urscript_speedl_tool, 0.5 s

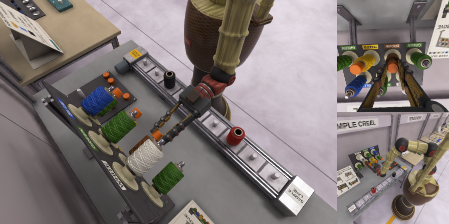R -36 551 245, -73 21 -65, 67 0 -75, 32. Base. Camera 820, -2 86 50, 100 2 0

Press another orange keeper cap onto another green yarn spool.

speedl(in_tool([0.001, 0.000, -0.016, 0.00, 0.00, 0.00]), a=5)
rq_move(162)
set_base([0.000, 0.000, 0.002])
